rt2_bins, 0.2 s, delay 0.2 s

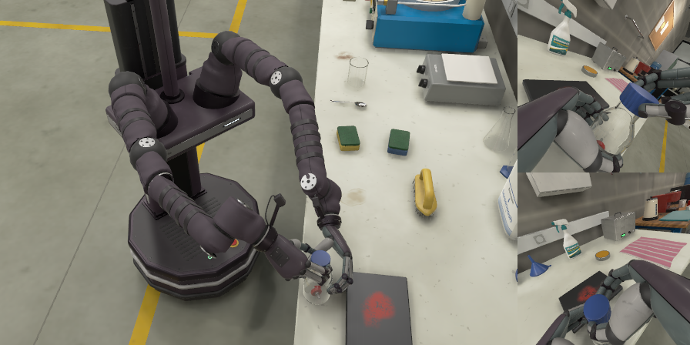R 889 -125 154, 14 70 -70, 98 -20 -1, 41, tips 14 11 139, 23 67 140, 6 67 140, -9 36 57, -23 36 51. L 888 -118 60, 27 -87 -42, -96 -29 0, 62, tips 15 -3 140, 21 -79 141, 4 -79 141, -13 -79 136, -28 -75 121. Camera 1390 -688 1209, -56 43 -71, 61 79 -1

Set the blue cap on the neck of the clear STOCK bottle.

0 128 128 124 128 128 128 199 128 128 128 128 128 128 128 128 128 128 128 128 128 128 128 128 128 128 128 128 128 151 128 128 128 128 128 128 128 128 128 128 128 128 128 128 128
